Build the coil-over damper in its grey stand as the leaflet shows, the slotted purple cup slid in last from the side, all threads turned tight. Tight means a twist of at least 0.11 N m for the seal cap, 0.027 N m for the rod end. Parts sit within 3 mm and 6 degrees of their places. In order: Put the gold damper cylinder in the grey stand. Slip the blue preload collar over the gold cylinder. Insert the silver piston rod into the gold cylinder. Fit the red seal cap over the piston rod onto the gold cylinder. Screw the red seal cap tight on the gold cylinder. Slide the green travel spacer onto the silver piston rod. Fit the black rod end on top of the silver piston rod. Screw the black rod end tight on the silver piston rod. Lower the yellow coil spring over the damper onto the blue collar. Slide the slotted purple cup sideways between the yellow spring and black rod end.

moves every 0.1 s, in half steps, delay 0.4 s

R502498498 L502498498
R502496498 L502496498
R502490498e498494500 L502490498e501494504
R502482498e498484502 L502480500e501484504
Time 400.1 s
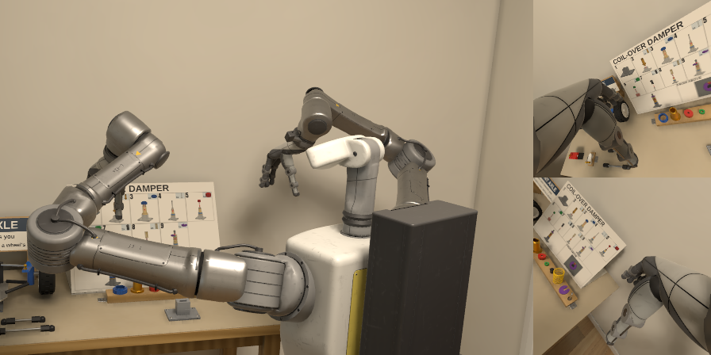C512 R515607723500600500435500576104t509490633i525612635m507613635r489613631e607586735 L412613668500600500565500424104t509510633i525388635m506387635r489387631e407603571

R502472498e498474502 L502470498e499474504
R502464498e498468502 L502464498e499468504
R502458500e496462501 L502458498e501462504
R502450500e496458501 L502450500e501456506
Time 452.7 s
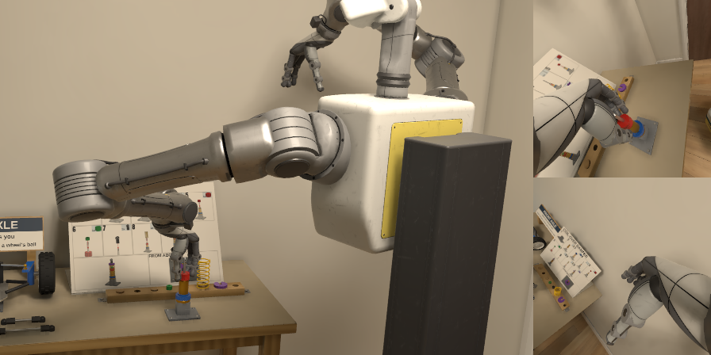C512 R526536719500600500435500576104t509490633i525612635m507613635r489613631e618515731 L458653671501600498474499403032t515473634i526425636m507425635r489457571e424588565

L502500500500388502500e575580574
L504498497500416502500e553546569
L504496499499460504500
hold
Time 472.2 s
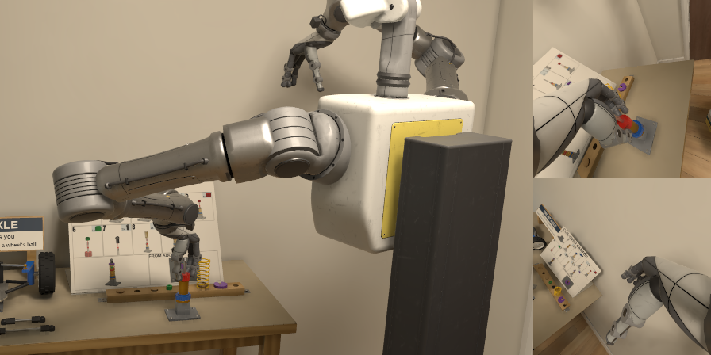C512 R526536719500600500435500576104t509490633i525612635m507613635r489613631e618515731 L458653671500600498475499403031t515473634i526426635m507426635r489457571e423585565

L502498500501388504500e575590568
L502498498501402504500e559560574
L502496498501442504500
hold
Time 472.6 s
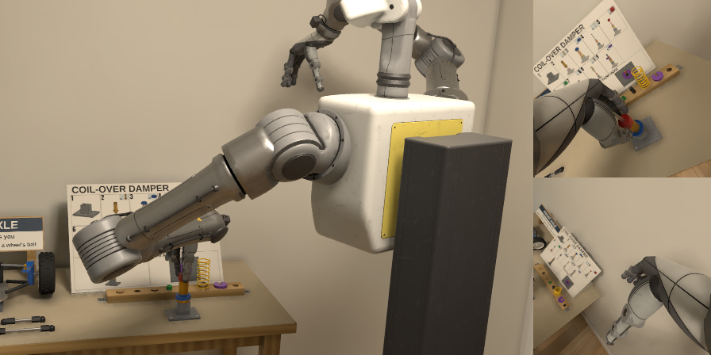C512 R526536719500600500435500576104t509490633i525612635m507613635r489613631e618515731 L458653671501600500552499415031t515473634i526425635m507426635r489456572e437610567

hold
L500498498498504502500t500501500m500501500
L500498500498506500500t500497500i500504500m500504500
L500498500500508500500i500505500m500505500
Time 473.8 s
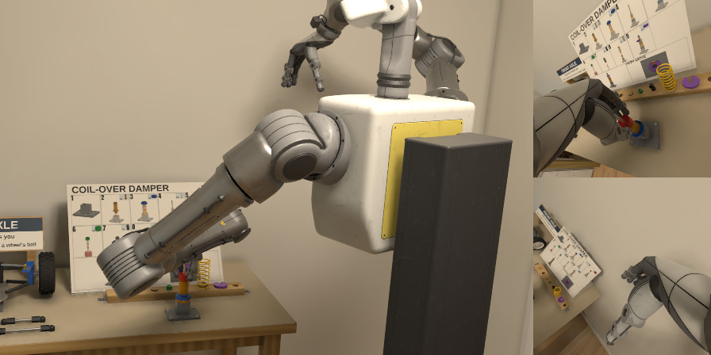C512 R526536719500600500435500576104t509490633i525612635m507613635r489613631e618515731 L458653671499600499566500425022t515470635i526431636m507431636r489456572e440612571

L500498498499610496500t501481494r500500497
L500496498499598496500t501480494r500500497
L498496498502586498500t501481494i499509497r500500497
L498498498500582498500t501483495i499508498m500510497r500499497
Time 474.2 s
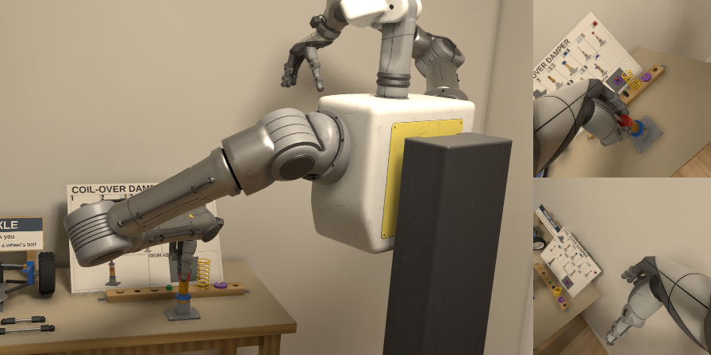C512 R526536719500600500435500576104t509490633i525612635m507613635r489613631e618515731 L458653671498600499503499400019t516468634i525433635m506433635r489456568e429597564

L498498498498582500500t500484495m500509497r500499497e502464572
L502498500498586498500t500485496i499507498
L504498497498594498500t500486496r500499498
L504498499498604498500t500487496i499506498m500508497
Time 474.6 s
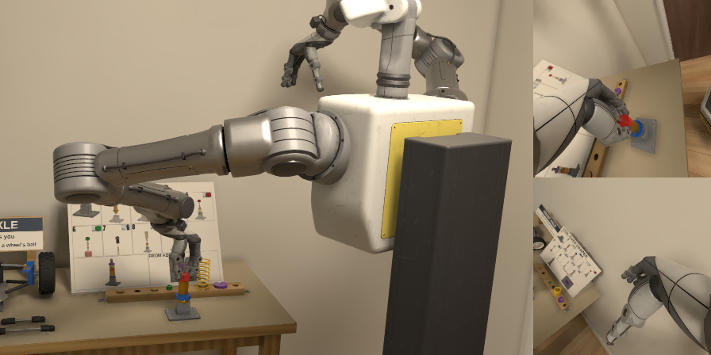C512 R526536719500600500435500576104t509490633i525612635m507613635r489613631e618515731 L458653671499600500432499426019t516468634i526433635m507433635r489456564e419567577

L504498499498610498500t500487497r500499499
L504498499498612498500t500488497i498505499r500499499e542510607
L504498499498612500500t500488497m499507497
L504498497498612502500t500488497i499505499
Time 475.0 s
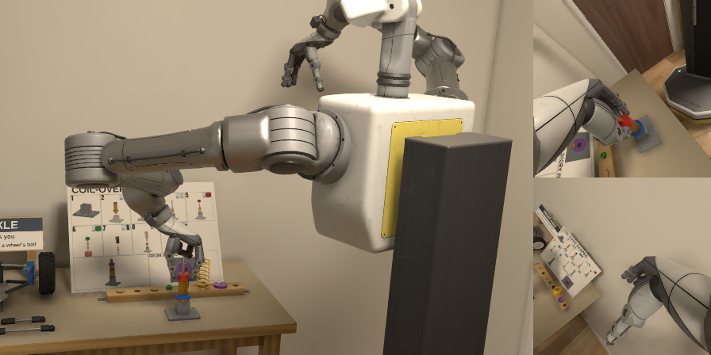C512 R526536719500600500435500576104t509490633i525612635m507613635r489613631e618515731 L458653671499600501401499485019t515468634i526433635m507433635r489455561e422569590

L504498497498612502500t500488497e547498586
L502498498498610502500t499489497m500506498
L502498498496580503500t499489497
L502498498496538503500t499489497i499504499
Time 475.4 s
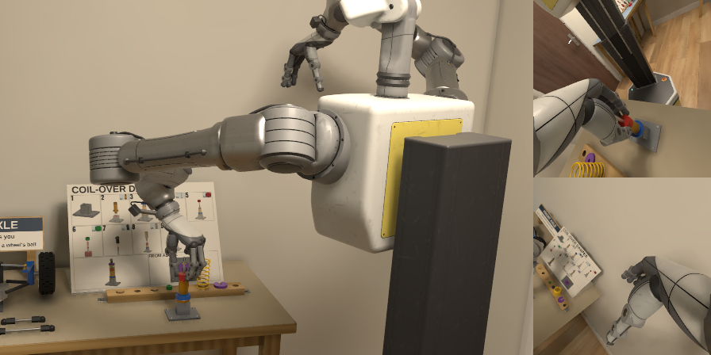C512 R526536719500600500435500576104t509490633i525612635m507613635r489613631e618515731 L458653671501600501421500561020t515469634i526433635m506433635r489454560e430571609

Lt499490498
Lt499492498i499503499m500505498
Lt499492498
Lt499493498
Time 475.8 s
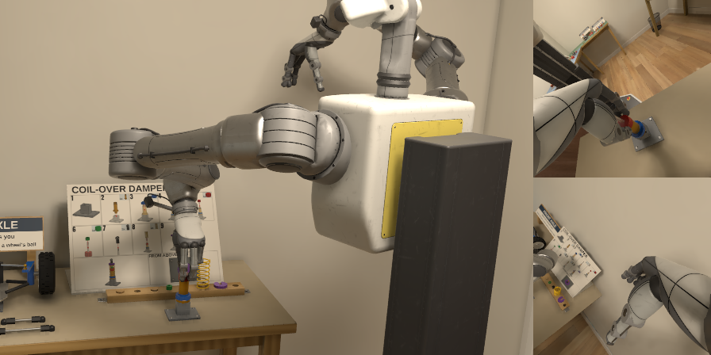C512 R526536719500600500435500576104t509490633i525612635m507613635r489613631e618515731 L459653671500600500465500594020t515469634i526433635m506433636r489454560e435570619

L500498498502496500500t499497499i500501499m500502499
L500498498502490500500t500499500i501500500m500499500
L500498498500482500500t500501500i500499500
L501498496500472500500m500499500
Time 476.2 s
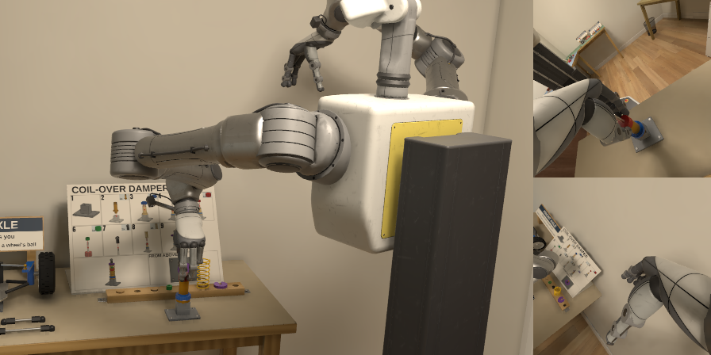C512 R526536719500600500435500576104t509490633i525612635m507613635r489613631e618515731 L458653671500600500466500594020t515469634i526433635m506433636r489454560e435570619

L501498496500446500500t500501500i499499500e487502480
L500500498500414500500t500502500i500498500m500498500
L498498498502396500500t499504500i500496500m500496500e465504438
L499498496502390500500i500496500
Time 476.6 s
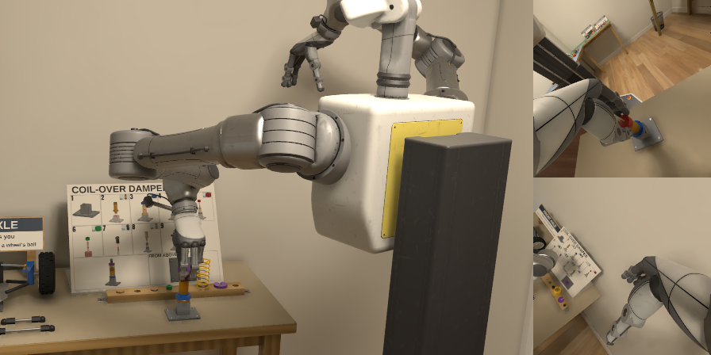C512 R526536719500600500435500576104t509490633i525612635m507613635r489613631e618515731 L458653671500600500457500590023t515471634i526431635m506431636r489454560e435570618

L499496496502390500500t500501500i500496500m500496500r500501504
L499498496502390498500t500499500i500498500r500503507e462494406
L499498496502390498500r500503507
L499500496502388500500r500501506
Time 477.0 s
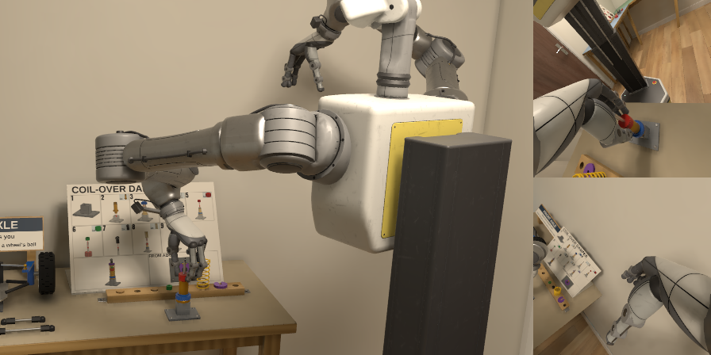C512 R526536719500600500435500576104t509490633i525612635m507613635r489613631e618515731 L458653671499600500408499539030t514474634i526427635m506428636r489454560e427571605

L499500496502396500500r500500504
L502498498504408499500r500500503
L506498497504416499500e500542429
L508498497504416499500e520608416
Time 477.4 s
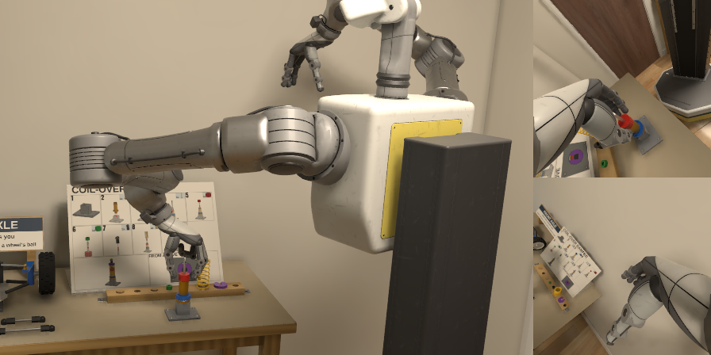C512 R526536719500600500435500576104t509490633i525612635m507613635r489613631e618515731 L458654671498600498408498460032t515473634i526425635m506425636r489457568e420568586

L504500497504408499500e537636422
L502500498504400501500
L502498498504392501500
L502498500503388504500
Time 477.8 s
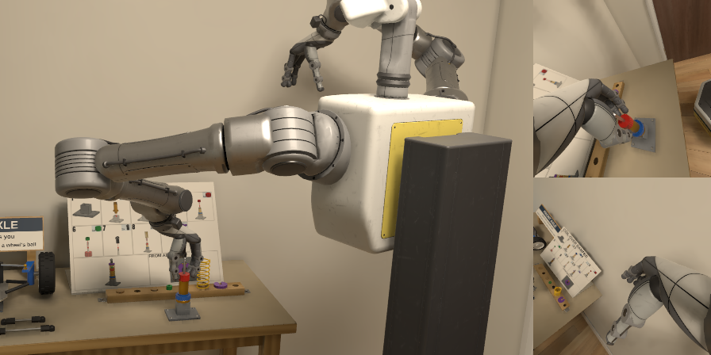C512 R526536719500600500435500576104t509490633i525612635m507613635r489613631e618515731 L458653671500600498451498413032t515473634i526425635m506425636r489457571e420576570

L500498500503388504500
L500498500501388504500e577598558
L502498500500390502500e570574577
L504498499500420502500
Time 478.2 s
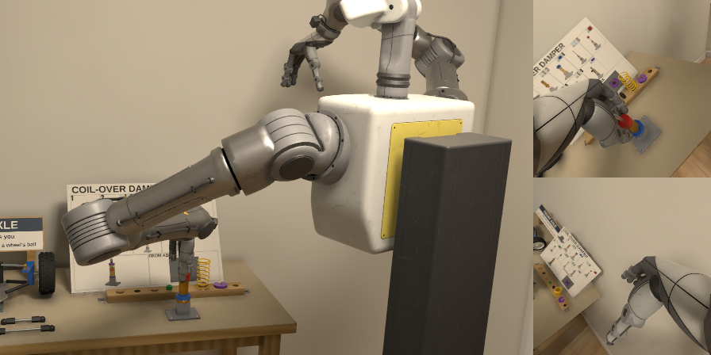C512 R526536719500600500435500576104t509490633i525612635m507613635r489613631e618515731 L458653671501600499514499401032t515473634i526425635m506425636r489457571e428596563

L504498497499464504500
L501498496
hold
hold
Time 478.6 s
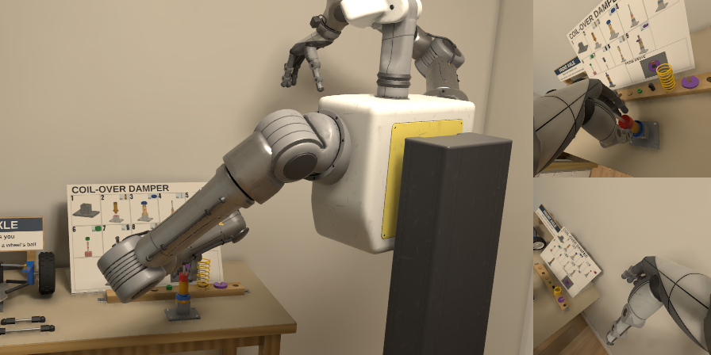C512 R526536719500600500435500576104t509490633i525612635m507613635r489613631e618515731 L458653671501600501583499444032t515473634i526425635m506425636r489457571e446619575

hold
L500498500
L500498502e495494505
hold
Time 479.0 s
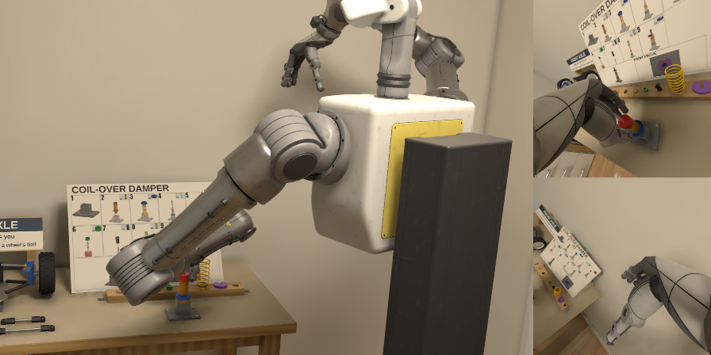C512 R526536719500600500435500576104t509490633i525612635m507613635r489613631e618515731 L458653671500600500585500447032t515473634i526425635m506425636r489457571e447619576

hold
hold
L501498496500502500500t500498500i500502500m500503500
L501498494500506500500t501495500i500505500m500506500
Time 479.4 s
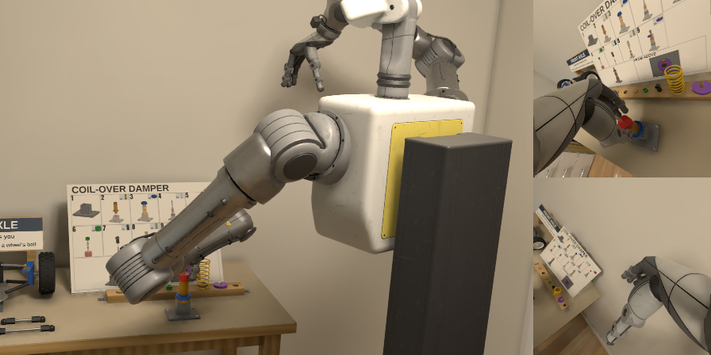C512 R526536719500600500435500576104t509490633i525612635m507613635r489613631e618515731 L458653672500600500585500447032t515473634i526425635m506425636r489457571e446618577

L501500494500508500500i500505500
L499500496502510500500t501496500i500505500m500504500
L500498498502516500500t500498499i499501499m500502499
L500498498500528500500t501488496i499505498m500506497r500500498
L500498500500560500500t502479493i498509497m500510495r500500497e454452462
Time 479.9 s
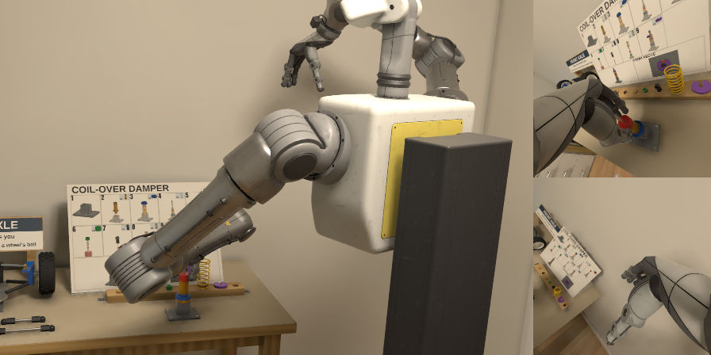C512 R526536719500600500435500576104t509490633i525612635m507613635r489613631e618515731 L458653671500600500583500444025t515470634i526429635m506429636r489457571e445618576

L500498500500592500500t502476492i499511497m500511495r500500497
L499498496500608498500t502475491i498512496m500512495r500500497
L499498496500612498500t502475491i498513496r500500497
L502498498502612498500t502476491r500500497e433376496
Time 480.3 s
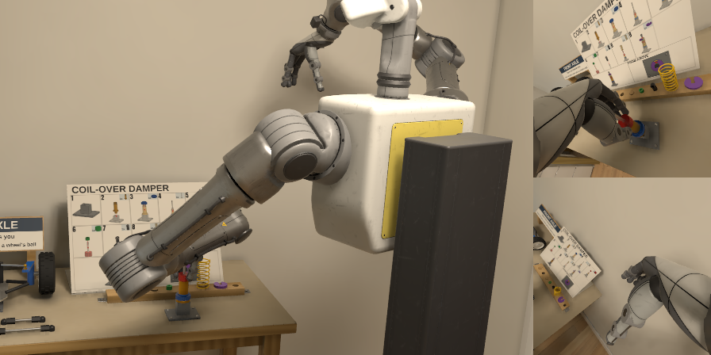C512 R526536719500600500435500576104t509490633i525612635m507613635r489613631e618515731 L458653671499600500576500435021t515469634i525431635m506432635r489457570e443616573

L502498498501610496500t502477492r500499497
L500498498499598496500t501478493i498511497m499511496r500499497
L498498498500586498500t501479493m499510496r500499497e470384571
L498498498500582498500t501481494i499510497m500509497
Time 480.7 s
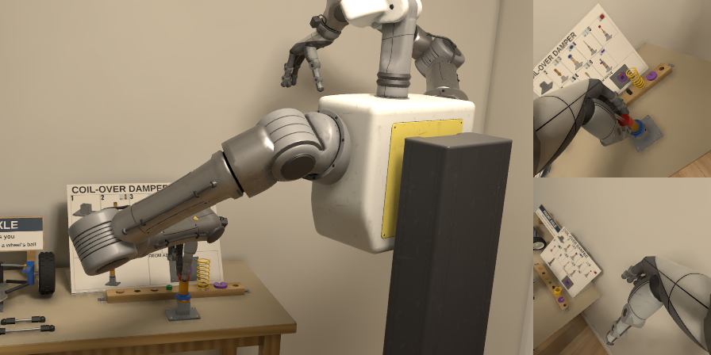C512 R526536719500600500435500576104t509490633i525612635m507613635r489613631e618515731 L458654671498600499503499400019t516467633i526431635m507432634r489457566e426591564

L500498498500582498500t501483494i499509497m500508497r500499498e502468570
L502498500498586498500t500484495
L504498497498594498500t500485496i498508498r500498499
L504498497498604498500t500484495
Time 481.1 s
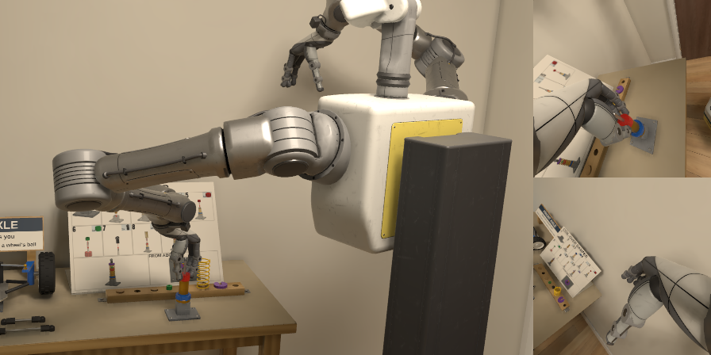C512 R526536719500600500435500576104t509490633i525612635m507613635r489613631e618515731 L458654671499600500444499417019t516467633i525431635m506432635r489456562e419572573

L504498499498610500500t500483495
L506498499498612500500t500483495e542510607
L506498497498614500500t500484495m500508497
L504498497498612502500t500484495
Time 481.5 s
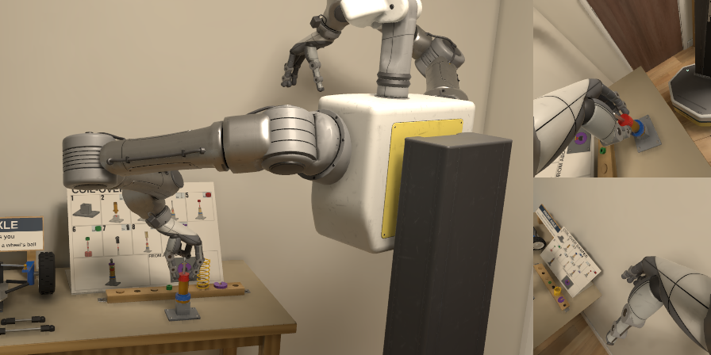C512 R526536719500600500435500576104t509490633i525612635m507613635r489613631e618515731 L458653671499600501403500475019t516467634i526431635m506432635r489454560e422570590

L502498498496612503500t500484495m500507497e547494586
L502498498496610503500t500484495
L502498498498580502500t500484495
L502498498498538502500t500484496
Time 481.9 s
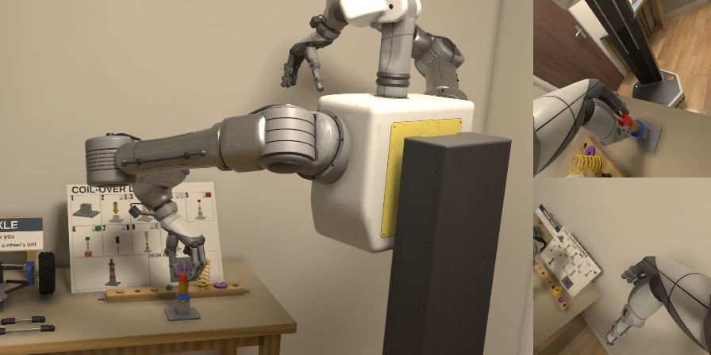C512 R526536719500600500435500576104t509490633i525612635m507613635r489613631e618515731 L458653671501600502415500553019t516467634i526432635m506432635r489453560e430571609

Lt500485496
Lt500485496m500507498
Lt500485496i499507498m500506498
Lt499486496
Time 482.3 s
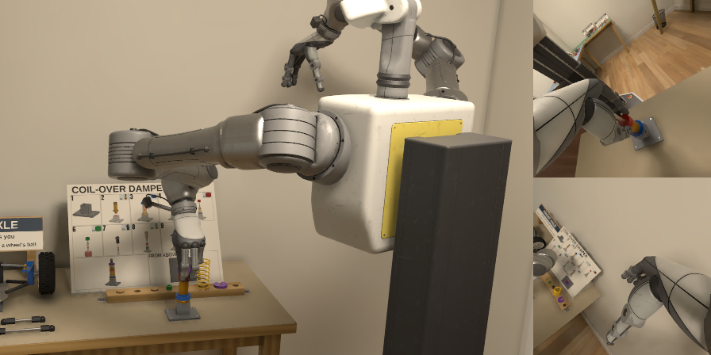C512 R526536720500600500435500576104t509490633i525612635m507613635r489613631e618515731 L458653671500600501464499593019t516467634i526431635m506432635r489453560e435570618

L501498496t499487496i499506498
Lt499487496m500505498
L501500496t499488496
Lt499487496
Lt499486496m500506498
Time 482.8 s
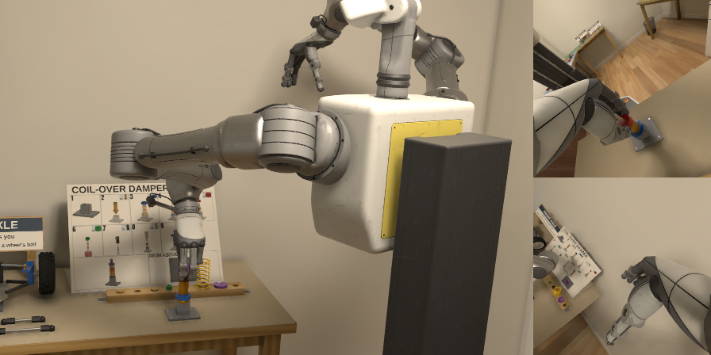C512 R526536719500600500435500576104t509490633i525612635m507613635r489613631e618515731 L458653671500600500466500594019t516467634i526432635m506432635r489453560e435570619

Lt499483495i499508498m500507497
L499498496500498500500t499489497i499505498m500505498
L499498496500494500500t500498500i500501500m500501500
L499500496500486500500t500501500i500499500m500499500
L501500496500478500500
L501498496500462500500t500500499i500499500m500499500e492500485
L500498498502430500500t500501500i500499500m500499500
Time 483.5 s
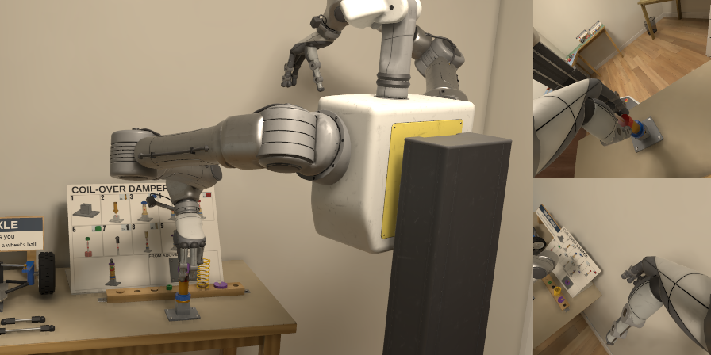C512 R526536719500600500435500576104t509490633i525612635m507613635r489613631e618515731 L458653671500600500464500593020t516468634i526431635m506432635r489453560e435570619

L500498498502404500500t500503500i500497500m500497500
L499500496502392498500i500497500m500497500e463508429
L497498496502390498500
L499498496502388498500e460496409
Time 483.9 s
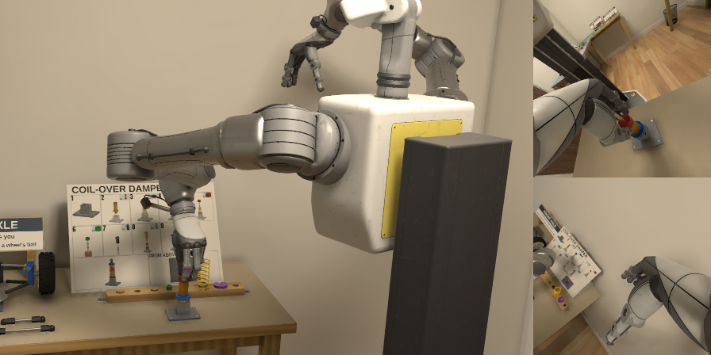C512 R526536719500600500435500576104t509490633i525612635m507613635r489613631e618515731 L459653671499600500437499578024t515470634i526430635m506431635r489453560e432571614

L499498496502388500500m500498500r500502504
L500498498502388500500r500501505
L500498498502392500500i499499500r500501506
L499498496504402499500r500501506
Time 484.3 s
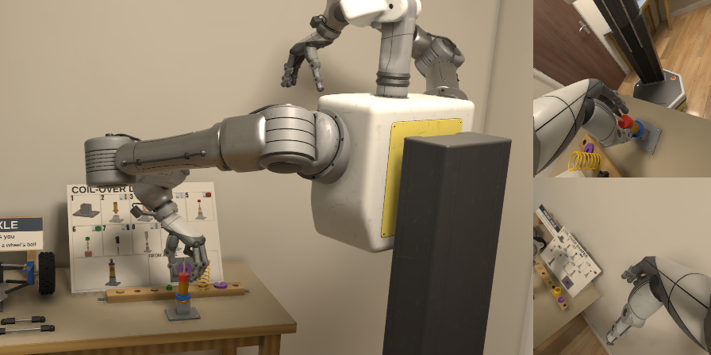C512 R526536719500600500435500576104t509490633i525612635m507613635r489613631e618515731 L458654671499600500402499520029t515473634i526427635m506428635r489453560e426571602

L503498495504412499500i500499500r500501505e494518432
L508498497504414499500r500501504e513584419
L508498499504406499500r500501502e532630416
L502500498504398501500e549640434
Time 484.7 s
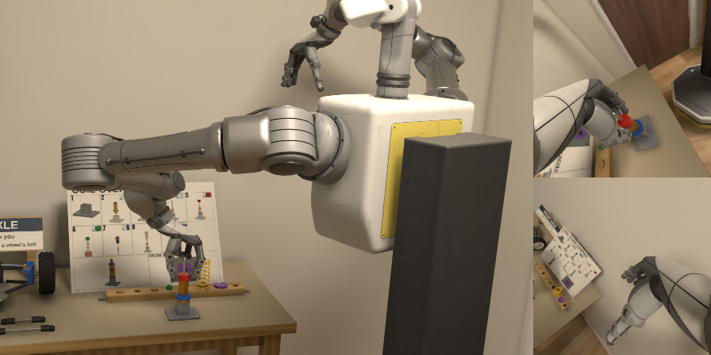C512 R526536719500600500435500576104t509490633i525612635m507613635r489613631e618515731 L458654671499600498422498437030t515473634i525426635m506426635r489455567e419568580

L500498498504392501500
L502498500504390501500
L502498500503388504500
L502498500501388504500
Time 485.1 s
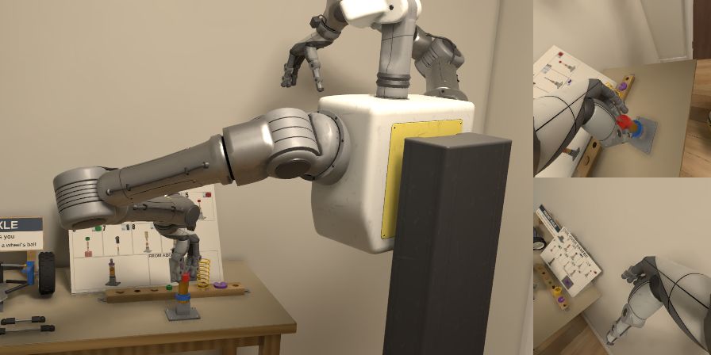C512 R526536719500600500435500576104t509490633i525612635m507613635r489613631e618515731 L458654671500600498479498402031t515473634i526425635m506426635r489456571e424589564

L502498500500388502500e575580574
L502498500501408504500e555548573
L502496500499452504500
hold
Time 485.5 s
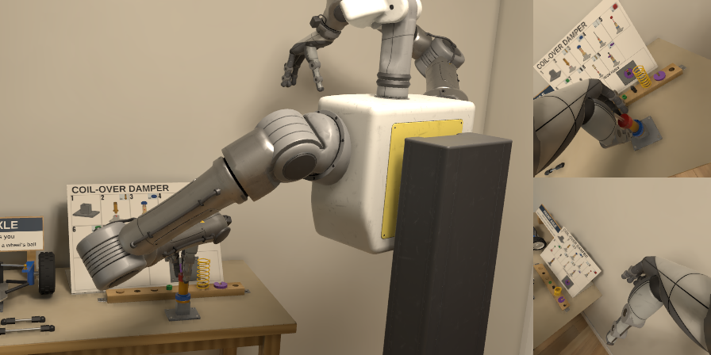C512 R526536719500600500435500576104t509490633i525612635m507613635r489613631e618515731 L458654671501600500556499417031t515473634i526425635m506426635r489457571e440613567

hold
L499498496500500502500
hold
hold
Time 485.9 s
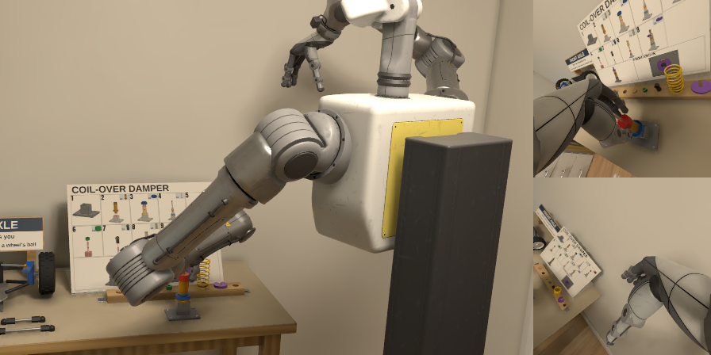C512 R526536719500600500435500576104t509490633i525612635m507613635r489613631e618515731 L458654671501600500585500447031t515473634i526425635m506426635r489457571e447619576

L502498500500504500500t500498500i500503500m500503500
L500498500500506500500t501496500i500504500m500505500
L500498500500508500500i500504500
L500498498500510500500i500505500m500504500
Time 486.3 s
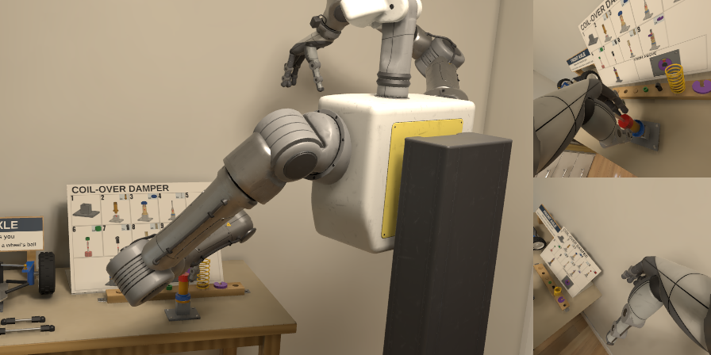C512 R526536719500600500435500576104t509490633i525612635m507613635r489613631e618515731 L458653671500600500585500447031t515473634i526425635m506426635r489457571e447619576

L500498498500516500500t500496499i499502499m500502499
L502498498500528500500t501481494i498508497m500509496r500500498
L502498498500556500500t503469488i498513495m500514493r500500497
L500498498500586500500t503470488i498514495r500500497e436430449
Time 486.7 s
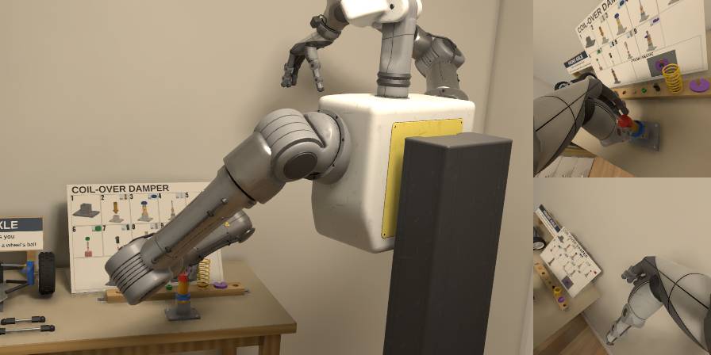C512 R526536719500600500435500576104t509490633i525612635m507613635r489613631e618515731 L458653671500600500581500442023t515470634i526430635m506431635r489457571e446618575

L498498498502600498500t503471489i498515496m499515494r500500497
L500498498502604498500t502472490i498514496r500500497
L500498498502604498500t502474490i498513496m499514494r500500497
L500500498500602498500t502476492i498511496m500512495r500500497
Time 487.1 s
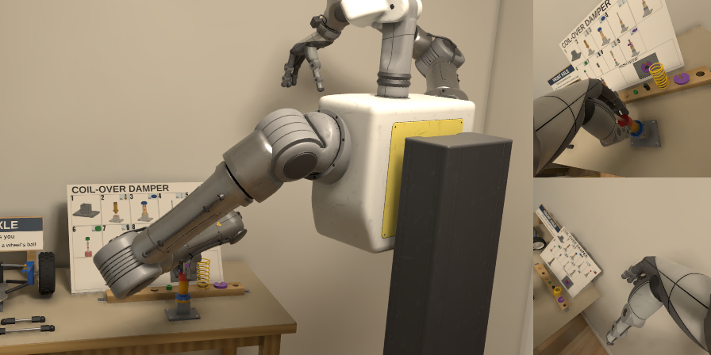C512 R526536719500600500435500576104t509490633i525612635m507613635r489613631e618515731 L458653671499600499553500415018t516466633i525432634m507432635r489457568e438610568

L500500498499598496500t501481493i499508497m501509496r500499497
L500500500499592496500t500484495i499507498m501508497r500499497
L498500500500588498500t500486496i499505498m500507497
L498498500500586498500t500485495r500499498
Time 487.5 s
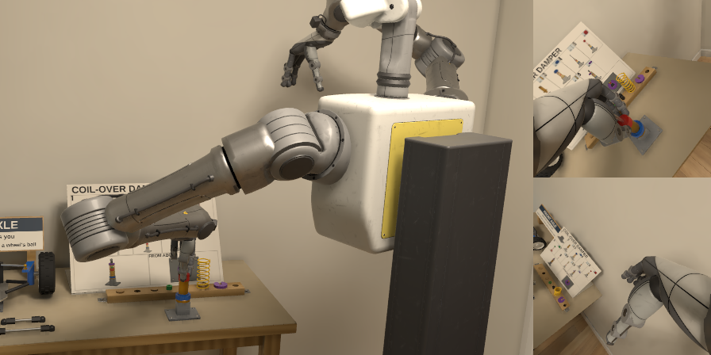C512 R526536719500600500435500576104t509490633i525612635m507613635r489613631e618515731 L459654671498600499480499402018t516467633i525433635m506432635r490456565e425589565

L500498500500588498500t500484495i499507498
L504498499500596498500t500481494i498509497m500509496r499498499
L504498499498602498500t501478493i498511497m500511496
L504498499498604498500t501478493
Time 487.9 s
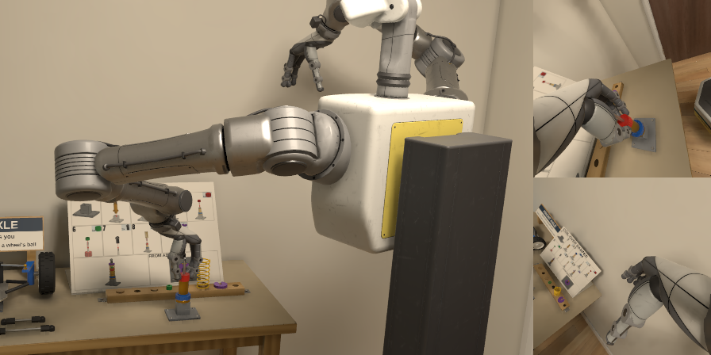C512 R526536719500600500435500576104t509490633i525612635m507613635r489613631e618515731 L458654671499600500425499434019t516467633i526432635m506432635r489455561e419568578

L504498499498590498500t501478493
L504498499498552500500t500479493e522504555
Lt500481494i498510497
Lt500482494i499509497m500510496
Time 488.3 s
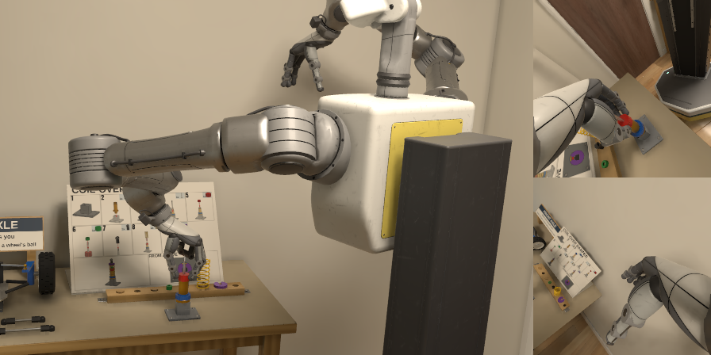C512 R526536719500600500435500576104t509490633i525612635m507613635r489613631e618515731 L458654671500600501401500490019t516467633i525432635m506432635r489453560e422570589

Lt500482494
Lt500483494m500509496
Lt499483495i498508498
Lt500477492i498511497m499512495
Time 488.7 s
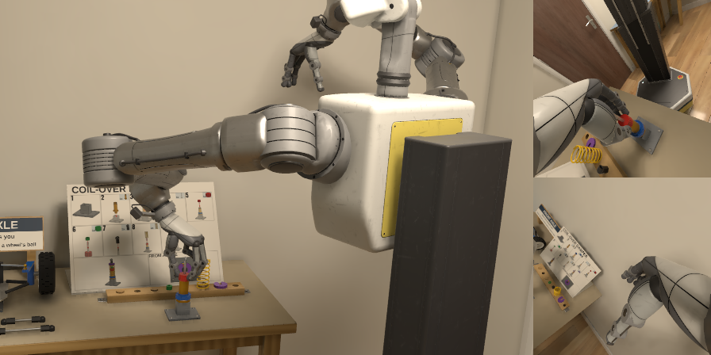C512 R526536719500600500435500576104t509490633i525612635m507613635r489613631e618515731 L458653671500600501402500522019t516467633i525432635m506432635r488453560e425571600

L502500498500504500500t501471489i497514495m499514493
Lt502470488i497516495m500516493
Lt501470488m500516493
Lt501470488
